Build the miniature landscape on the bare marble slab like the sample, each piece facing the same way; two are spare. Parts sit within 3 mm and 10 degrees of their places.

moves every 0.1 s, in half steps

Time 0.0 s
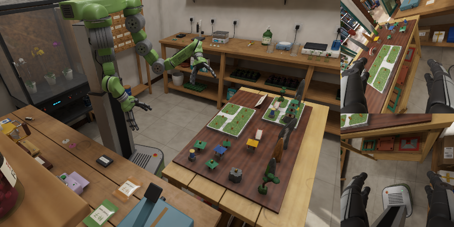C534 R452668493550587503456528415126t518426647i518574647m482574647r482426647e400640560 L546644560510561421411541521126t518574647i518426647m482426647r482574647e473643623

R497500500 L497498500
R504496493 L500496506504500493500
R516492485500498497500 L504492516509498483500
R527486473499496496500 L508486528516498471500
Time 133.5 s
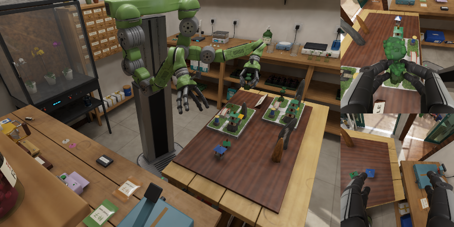C534 R523625446528571435435464433126t518426647i518574647m482574647r482426647e464635523 L610647542466571438413501549003t518512643i518493641m482477646r482523646e555616592

B489516531
B494508516
hold
hold
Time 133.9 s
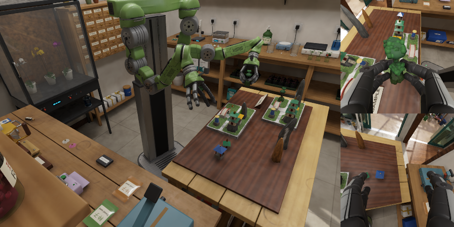C534 R530625451531571437438464430126t518426647i518574647m482574647r482426647e470635527 L613647551469571437411501545003t518512643i518493641m482477646r482523646e557616602

hold
hold
hold
hold
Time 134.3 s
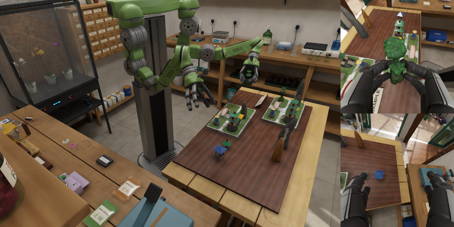C534 R530625451531571437438464430126t518426647i518574647m482574647r482426647e470635527 L613647550469572437411501545003t518512643i518493641m482477646r482523646e557616602

hold
L497498500
hold
hold
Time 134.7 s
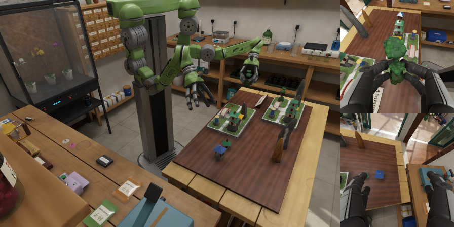C534 R530625451531571437438464430126t518426647i518574647m482574647r482426647e470635527 L613647550469572437411501545003t518512643i518493641m482477646r482523646e557616602

hold
hold
hold
hold
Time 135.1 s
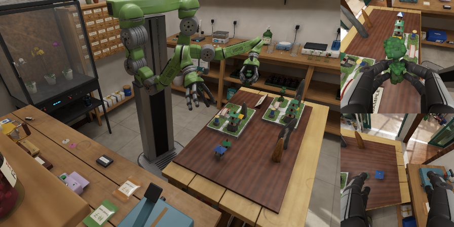C534 R530625451531571437438464430126t518426647i518574647m482574647r482426647e470635527 L613647551469572437411501545003t518512643i518493641m482477646r482523646e557616602

hold
hold
hold
hold
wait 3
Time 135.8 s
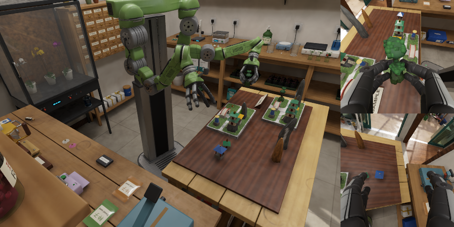C534 R530625451531571437438464430126t518426647i518574647m482574647r482426647e470635527 L613647550469572437411501545003t518512643i518493641m482477646r482523646e557616602

hold
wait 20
L489510500500504500500
L480524500499506501500
L473540498499510501500
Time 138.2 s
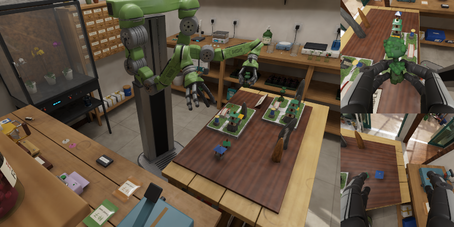C534 R530625451531571437438464430126t518426647i518574647m482574647r482426647e470635527 L611651550467571438412501548003t518512643i518493641m482477646r482523646e556617602

L466552497499516501500
L459562495499522501500
L456568495497524503500
L455570497497524503500
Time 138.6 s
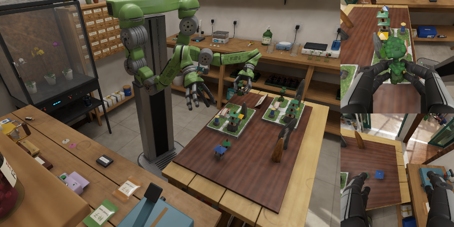C534 R530625451531571437438464430126t518426647i518574647m482574647r482426647e470635527 L602666549456569443421500561003t518512643i518493641m482477646r482523646e554622601

L456566495497522503500
L463556497499518501500
L470544498499514501500
L476532498497510500500
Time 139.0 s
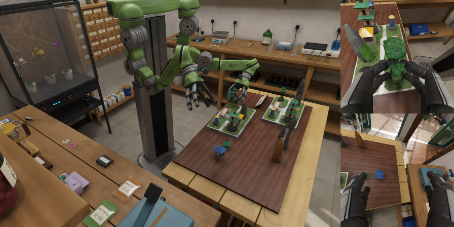C534 R530625451531571437438464430126t518426647i518574647m482574647r482426647e470635527 L595676548448568448429500570003t518512643i518493641m482477646r482523646e553627600

Re501498499 L482522498500506500500e494520500
L489510500
L496502501
hold
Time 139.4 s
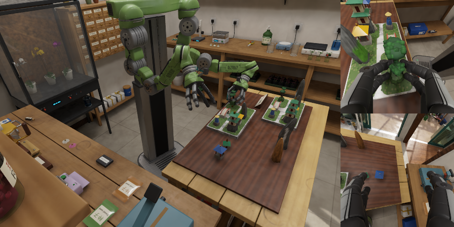C534 R530625451531571437438464430126t518426647i518574647m482574647r482426647e470635527 L593680548447568449431500572003t518512643i518493641m482477646r482523646e552630600

hold
hold
hold
hold
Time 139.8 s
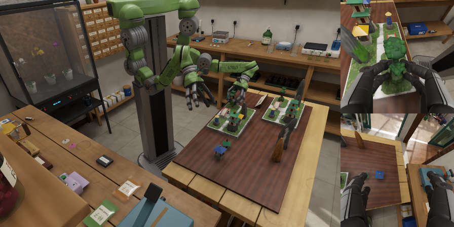C534 R530625451531571437438464430126t518426647i518574647m482574647r482426647e470635527 L593680548447568449431500572003t518512643i518493641m482477646r482523646e552630600

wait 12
L499500501499500499500
L499502501
L499506501
L499508501
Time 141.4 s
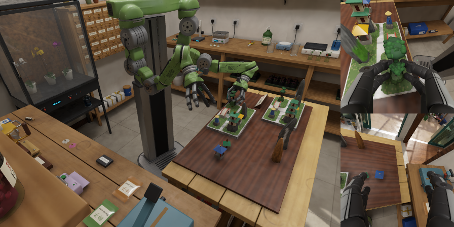C534 R530625451531571437438464430126t518426647i518574647m482574647r482426647e470635527 L593680548447568449431500572003t518512643i518493641m482477646r482523646e552631600

L499510501
L499510501
L499508501
L499508501
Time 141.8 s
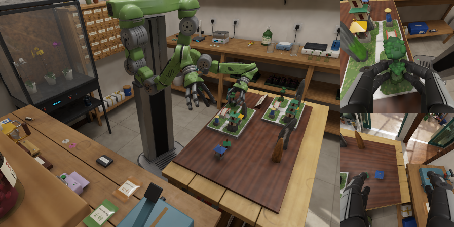C534 R530625451531571437438464430126t518426647i518574647m482574647r482426647e470635527 L593683548447568449431500572003t518512643i518493641m482477646r482523646e552632600

L497510500
L497510500
L497506500
L499502501
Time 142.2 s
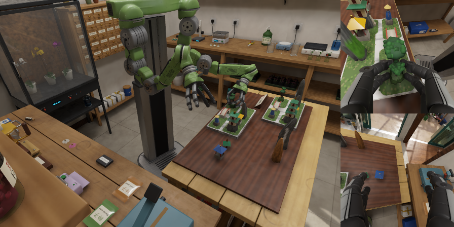C534 R530625451531571437438464430126t518426647i518574647m482574647r482426647e470635527 L593685548447568449431500572003t518512643i518493641m482477646r482523646e552633600

hold
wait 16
Lt500501500i500499501m500516495r500484495
Lt500507502i500491503m500508497r500492497
Lt500518504i500479505m500495500r500505500
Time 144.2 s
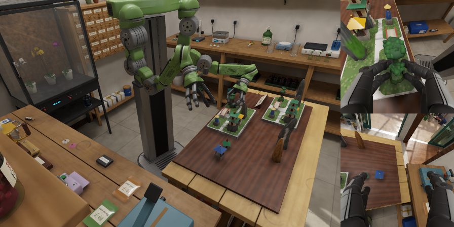C534 R530625451531571437438464430126t518426647i518574647m482574647r482426647e470635527 L593685548447568449431500572012t518517644i518488643m482477646r482524646e552633600

Lt500522503i500473504m500487500r500513500
Lt500517501i500479502m500486500r500514500
Lr500510500
Lm500496500r500504500
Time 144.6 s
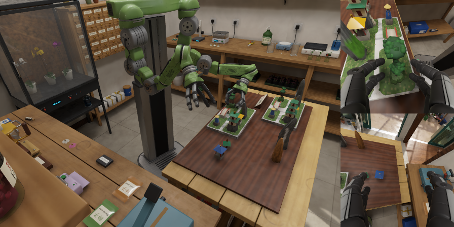C534 R530625451531571437438464430126t518426647i518574647m482574647r482426647e470635527 L593686548447568449431500572056t518537646i518465646m482463646r482537646e552633600

hold
hold
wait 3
L500490503
L503480506
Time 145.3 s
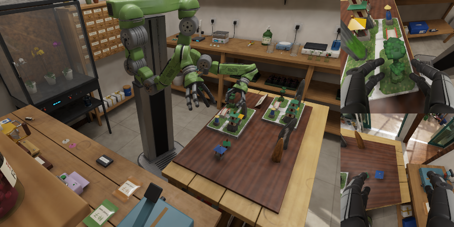C534 R530625451531571437438464430126t518426647i518574647m482574647r482426647e470635527 L594684549447568449431501572057t518537646i518464646m482463646r482537646e552633600

L506472509
L508460511501500499500t500498500i500503500m500502500r500497500
L513436516503496497500t500495500i500504500m500505500r500495500
L514414514504490496500
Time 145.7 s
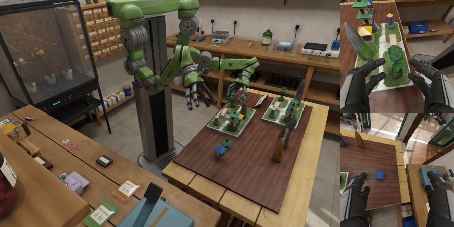C534 R530625451531571437438464430126t518426647i518574647m482574647r482426647e470635527 L596673551450569449429501570051t518534646i518466646m482466646r482534646e553627601

L504404499506488494500i500505500m500505500r500495500
L493404479507486493500i500501500m500501500r500499500
L479424447507484493500t500496500i500505500m500505500r500495500
L466450419509484494500t500499500i500499500m500499500r500501500
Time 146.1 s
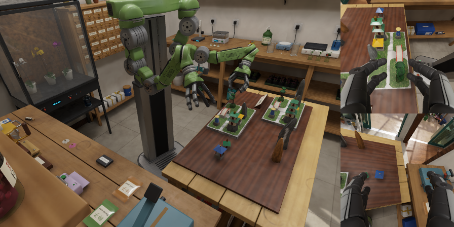C534 R530625451531571437438464430126t518426647i518574647m482574647r482426647e470635527 L595656544460575448421501562044t518530646i518470646m482470646r482530646e548618600

L460468405509484494500t500501500m500499500r500501500
L460478402509482494500
L460484402509482494500
L460486399509482494500
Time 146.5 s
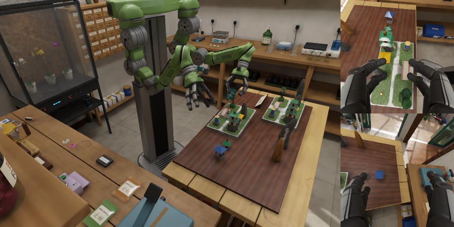C534 R530625451531571437438464430126t518426647i518574647m482574647r482426647e470635527 L588652525468580449415500553048t518532646i518468646m482468646r482532646e544620596

L460488399509480494500
L459492400510480493500
L459492400510480493500
L460492399509482494500
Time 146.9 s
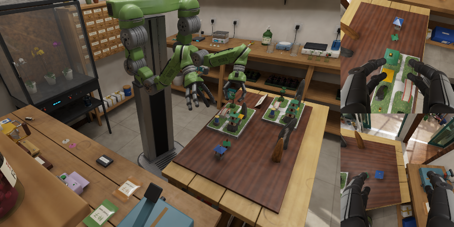C534 R530625451531571437438464430126t518426647i518574647m482574647r482426647e470635527 L580650503479585452408500540048t518532646i518468646m482468646r482532646e544619588

L462496398509482494500
L460502399510482496500
L462512400510482496500
L462524403507484496500
